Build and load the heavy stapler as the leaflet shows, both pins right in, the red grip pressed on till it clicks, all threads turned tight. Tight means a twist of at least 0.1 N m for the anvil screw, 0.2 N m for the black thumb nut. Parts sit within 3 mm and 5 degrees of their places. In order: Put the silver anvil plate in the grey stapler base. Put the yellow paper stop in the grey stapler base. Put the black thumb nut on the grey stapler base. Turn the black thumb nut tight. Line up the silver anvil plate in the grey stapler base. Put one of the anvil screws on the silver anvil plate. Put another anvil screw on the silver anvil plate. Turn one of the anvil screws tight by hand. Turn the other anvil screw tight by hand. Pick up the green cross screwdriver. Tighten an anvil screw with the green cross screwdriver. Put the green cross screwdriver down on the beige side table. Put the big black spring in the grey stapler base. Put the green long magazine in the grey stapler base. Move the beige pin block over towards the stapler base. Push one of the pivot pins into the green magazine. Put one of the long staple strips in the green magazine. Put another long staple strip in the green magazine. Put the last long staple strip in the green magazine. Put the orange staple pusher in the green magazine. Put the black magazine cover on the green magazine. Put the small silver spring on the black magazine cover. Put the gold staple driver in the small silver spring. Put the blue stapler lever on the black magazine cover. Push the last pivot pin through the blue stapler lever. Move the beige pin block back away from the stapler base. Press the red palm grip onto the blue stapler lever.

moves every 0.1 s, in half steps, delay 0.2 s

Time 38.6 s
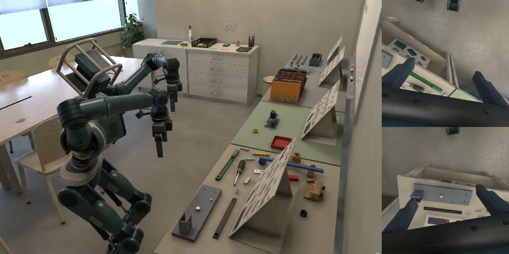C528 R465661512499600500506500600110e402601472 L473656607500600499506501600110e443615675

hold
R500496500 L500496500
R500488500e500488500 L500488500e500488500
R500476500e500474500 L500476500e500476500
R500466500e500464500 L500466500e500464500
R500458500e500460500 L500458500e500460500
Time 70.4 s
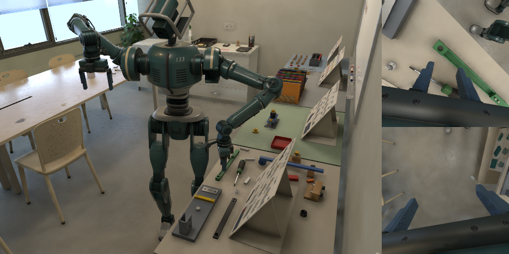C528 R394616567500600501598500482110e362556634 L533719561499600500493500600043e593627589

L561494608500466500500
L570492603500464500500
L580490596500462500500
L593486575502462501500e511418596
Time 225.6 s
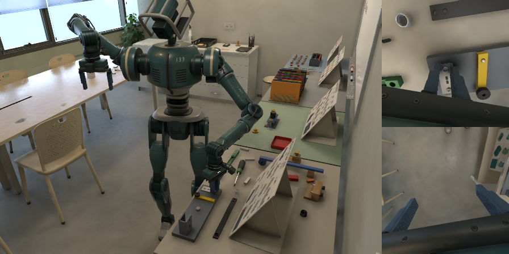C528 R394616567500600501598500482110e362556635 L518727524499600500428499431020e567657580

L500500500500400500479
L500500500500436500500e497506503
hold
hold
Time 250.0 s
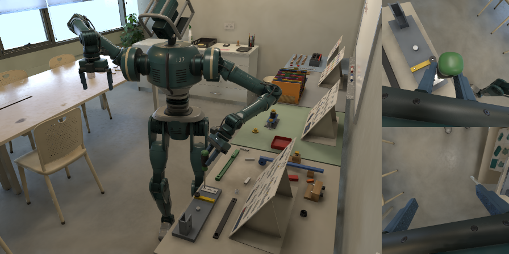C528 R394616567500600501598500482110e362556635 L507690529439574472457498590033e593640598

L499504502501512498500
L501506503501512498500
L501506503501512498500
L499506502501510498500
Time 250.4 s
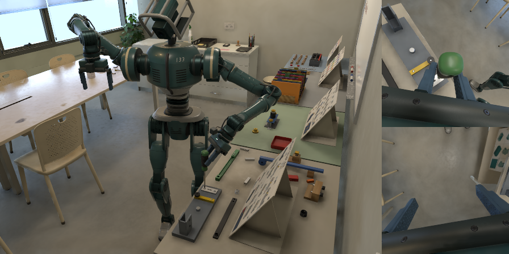C528 R394616567500600501598500482110e362556635 L507690529437574478466498594033e592641596

L500500500500500500500
hold
hold
hold
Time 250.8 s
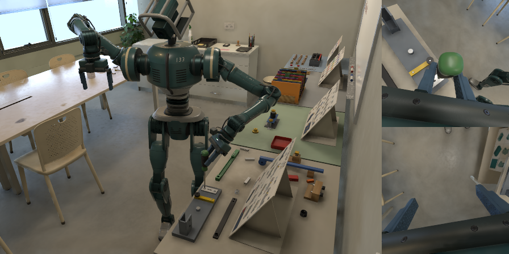C528 R394616567500600501598500482110e362556635 L507690529436574481470498595033e592641596

hold
L500496500500488500500
L500492500500478500500
L500486500500482500500
L499482502502488501500
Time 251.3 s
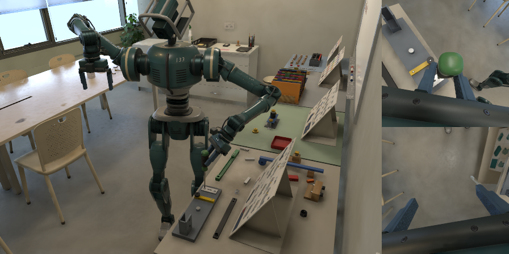C528 R394616567500600501598500482110e362556635 L507690529437574478465498594033e592641597

L500488500511478506500
L500500500522462509500
L499508504531448514500
L499512504534440517500
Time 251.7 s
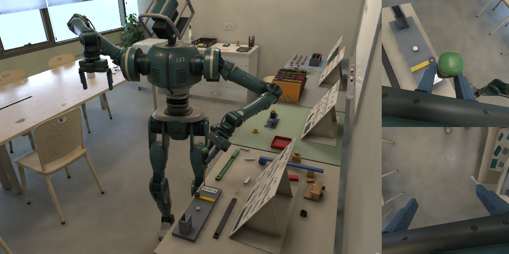C528 R394616567500600501598500482110e362556635 L507687529439574471452494587033e593639598

L499516504534436517500
L499516504534436519500
L501516504535436522500
L499514504534436524500
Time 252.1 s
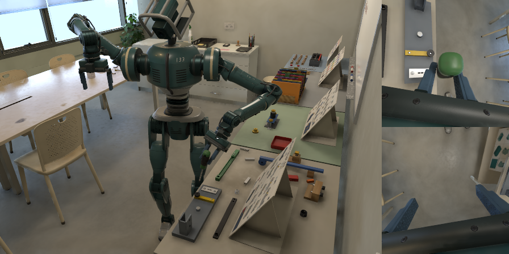C528 R394616567500600501598500482110e362556635 L507689529443575466426471561033e593641599

L499514504532436525500
L499514504530436524500
L499516504529436526500
L501516504529436528500
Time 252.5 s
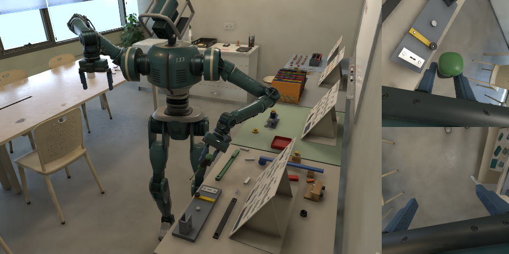C528 R394616567500600501598500482110e362556635 L507693530449575458416445503033e592646602

L502514507528436530500
L502514507526436531500
L506516508526438531500
L508514509525438533500
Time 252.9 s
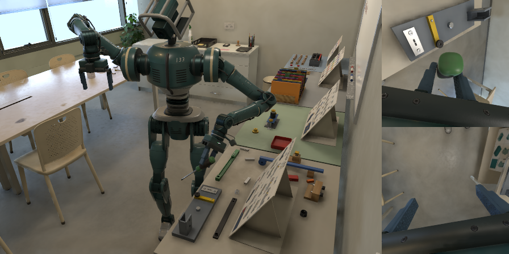C528 R394616567500600501598500482110e362556635 L507696531455575451441434454033e589654608

L509514511522438535500
L511514512522438535500e466544554
L515514513522438537500e462542557
L518514516519438538500e458542564
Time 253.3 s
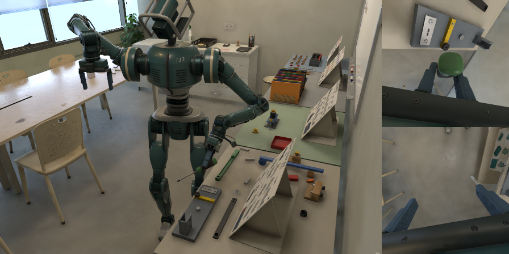C528 R394616567500600501598500482110e362556635 L509700533461574445488436424033e582665618

L527520526517440537500e454536582
L539526536515444537500e436534607
L559534553512452533500e424522631
L579538566512456529500e428502636
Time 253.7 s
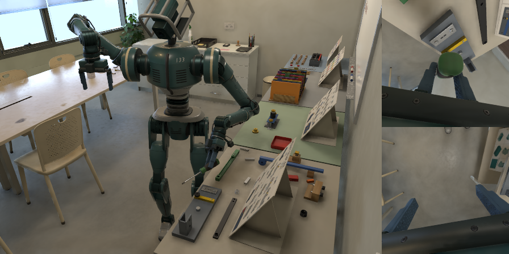C528 R394616567500600501598500482110e362556635 L513703537467572440535450421033e573674633

L588538571510460526500e457474620
L591536570508466526500
L591534570507468523500
L589534569507466523500e511442571
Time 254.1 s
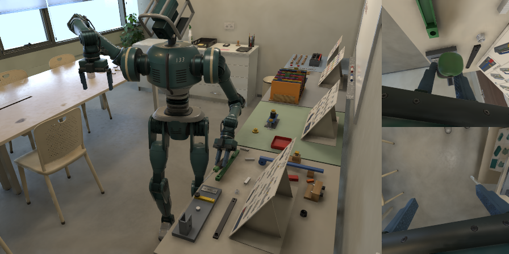C528 R394616567500600501598500482110e362556635 L530712552473571435575473440033e560674661

L586534566507468523500
L578538559505472523500
L549544537502482513500
L520544515
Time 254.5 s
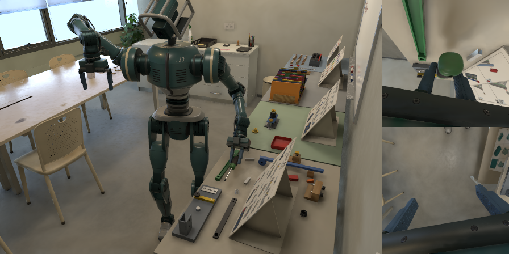C528 R394616567500600501598500482110e362556635 L550719567477570432591491460033e562661677

L505528504e506502494
L499508502502500501500e508498496
hold
hold
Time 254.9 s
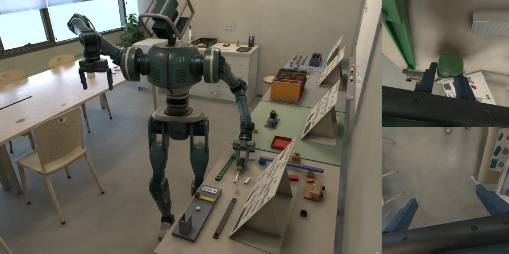C528 R394616567500600501598500482110e362556635 L557727573478569431594497467033e564658678

hold
hold
hold
L498500499
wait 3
L500500500
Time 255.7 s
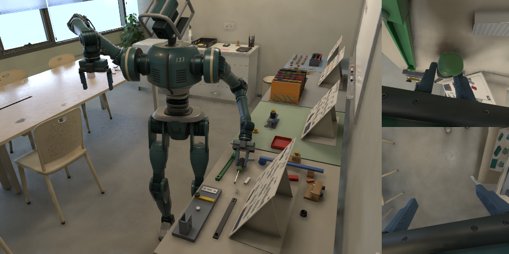C528 R394616567500600501598500482110e362556635 L557728573478569431594498467033e565658678

L501504498
L501508498
L500510500
L500510500
L498510499
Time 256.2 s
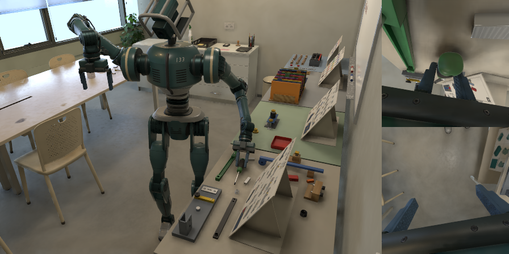C528 R394616567500600501598500482110e362556635 L557729572478569431594498467033e565658678

L500510500
L500508500
L500500500
L500500500500500500500
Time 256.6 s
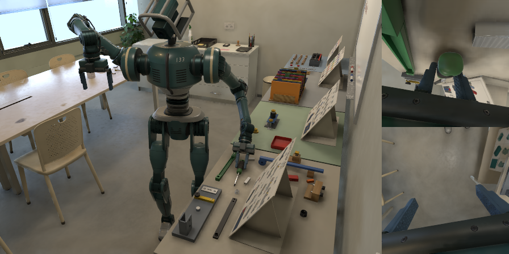C528 R394616567500600501598500482110e362556635 L556731572478569431594498467033e565659677

hold
hold
hold
hold
L500500500500500500516
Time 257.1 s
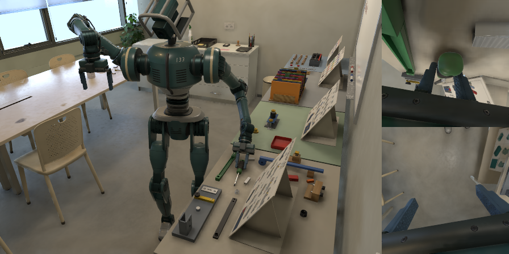C528 R394616567500600501598500482110e362556635 L556731572478569431594498467033e565659677

hold
hold
hold
hold
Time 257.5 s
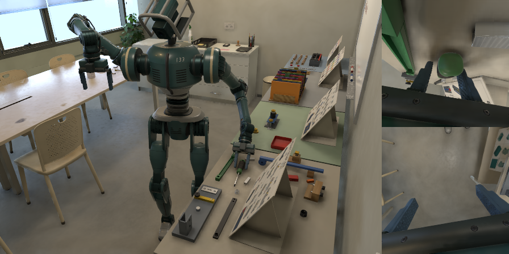C528 R394616567500600501598500482110e362556635 L556731572478569431594498467049e565659677

hold
L502472501
L507438504500498500500
L518410510499492497500e468480540
L531394514498486493500e426498545
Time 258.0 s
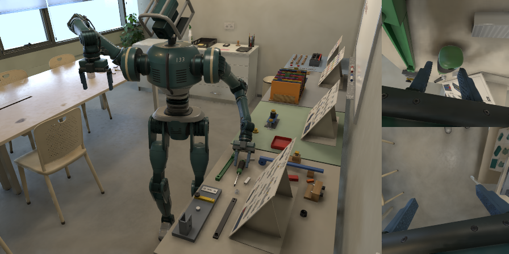C528 R394616567500600501598500482110e362556635 L557726573478569431594498467049e564658678

L541386517499482491500e402516535
L549384516499480491500e407530514
L568394505499480491500e436546483
L585414492498480493500e478554457
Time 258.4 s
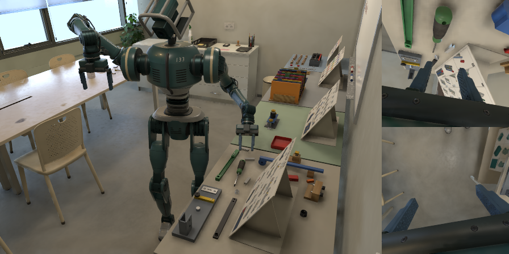C528 R394616567500600501598500482110e362556635 L564703576489569429597492478049e551657686

L602450472497484495500e529550438
L614482455499490496500
L619494451499492496500
L623492458497490495500
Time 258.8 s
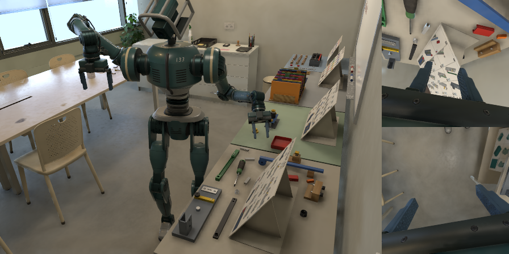C528 R394616567500600501598500482110e362556635 L584687573502569428599488491049e546667678

L624482469496484492500
L618474480497478491500e553492460
L596474489497480491500e540490475
L566480496498486493500
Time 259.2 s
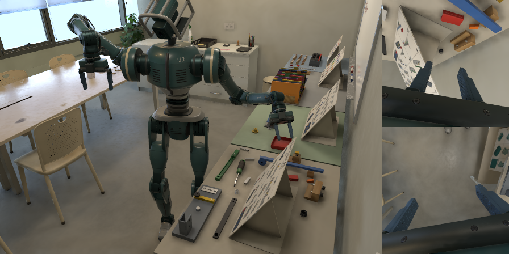C528 R394616567500600501598500482110e362556635 L607685566509568427599484498049e563669666

L534490499
hold
L500500500498498499500
hold
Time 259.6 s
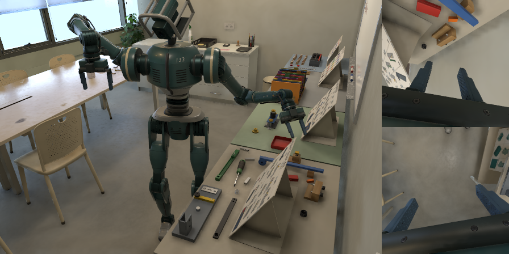C528 R394616567500600501598500482110e362556635 L622681565520566428598480508049e569667661

hold
L485488506504516487494
L471474512509534473500
L461466517512546462500
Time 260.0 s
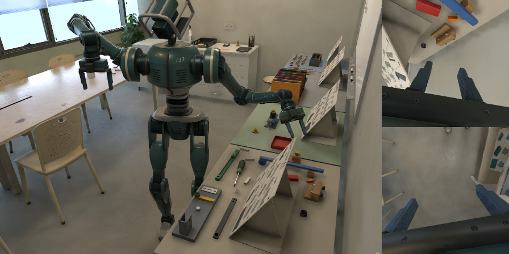C528 R394616567500600501598500482110e362556635 L622681565520566427597479508049e569668662

L459464516512554456500
L463464511510560455500
L468466507510560455500
L474468502509560454500e515486501
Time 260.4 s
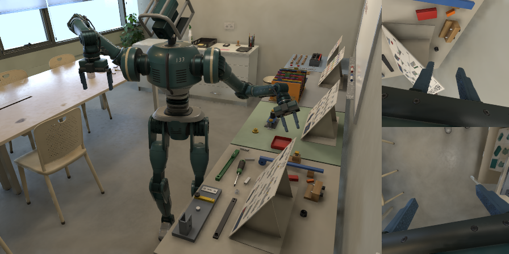C528 R394616567500600501598500482110e362556635 L614673568513568428583452470043e571661668

L483468494506558456500e519490487
L505460464504552461500
L531456430504542468500
L547464408502534473500
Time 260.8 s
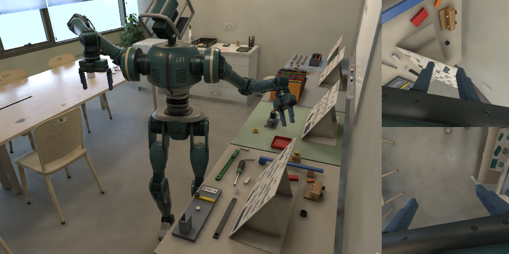C528 R394616567500600501598500482110e362556635 L609665567504569428542433438043e575656669

L550474398500528479500
L539476399500526479500
L524474407499530477500
L510476425498544468500
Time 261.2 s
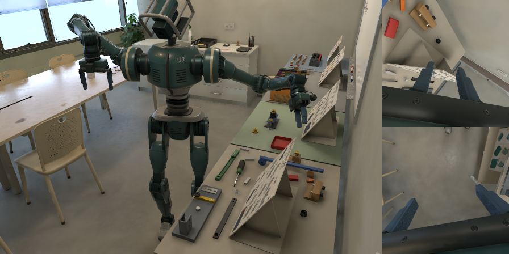C528 R394616567500600501598500482110e362556635 L618659549499570429514430430043e592647653

L502482442497554459500
L500484449495560456500
L498482449493560456500
L494480448491560455500
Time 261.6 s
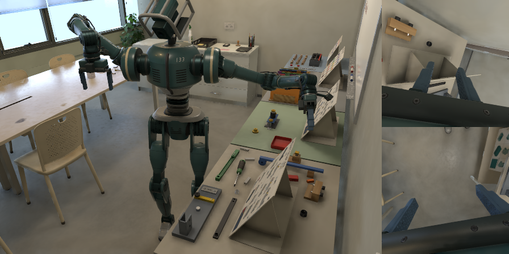C528 R394616567500600501598500482110e362556635 L621653531492571430468432434043e600638637

L493478445491562455500
L490476442489562456500
L488474441486562458500
L486474441486562458500
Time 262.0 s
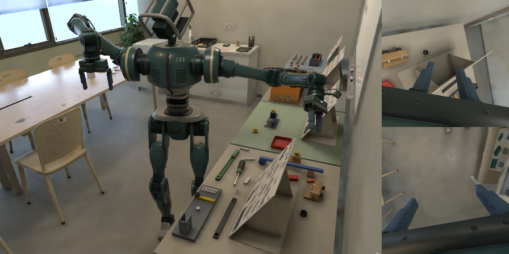C528 R394616567500600501598500482110e362556635 L620649519483572432422448464043e603629625

L484474438485562457500
L484474438482560458500
L486474441483558461500
L487478449485548468500e473442434
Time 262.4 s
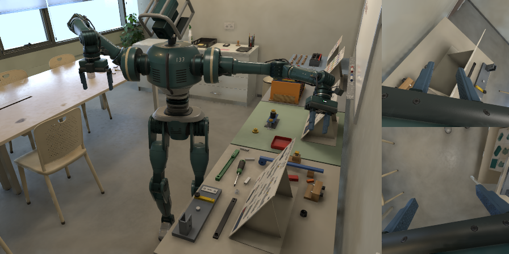C528 R394616567500600501598500482110e362556635 L617644507476571434404472505043e604614612

L489484463487536477500
L494494481493520489500
L498496493497506497500
hold
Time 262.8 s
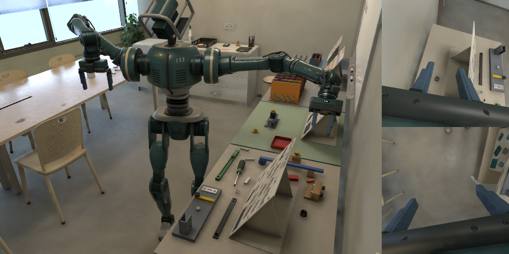C528 R394616567500600501598500482110e362556635 L614639495469571437410499543043e599601598

hold
L500500500500500500500
hold
R500506500 L500506500
R500514500e500512500 L500514500e500514500
R500524500e500524500 L499524502e500526500
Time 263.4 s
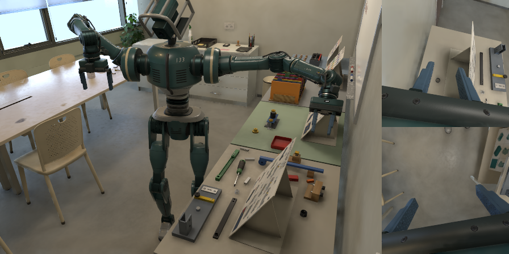C528 R394616567500600501598500482110e362556635 L614639495469571436410500544043e598600597

R500530500e500534500 L500532500e500536500
R500538500e500538500 L500538500e500540500
R500548500e498542499 L500548500e500542500
R500550500e498542499 L500550500e500542500
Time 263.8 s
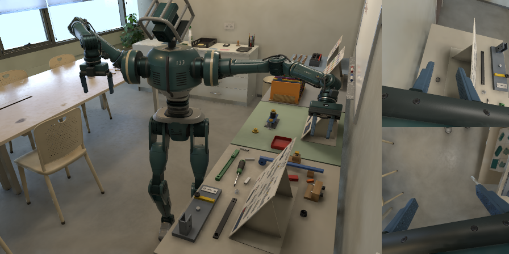C528 R394621567500600501598500482110e362561634 L614644495469571436410500544043e598605597

R500546500e498542499 L500546500e500542500
R500540500e500540500 L500542500e500540500
R500540500e500540500 L500540500e500540500
R500538500e500540500 L500536500e500540500
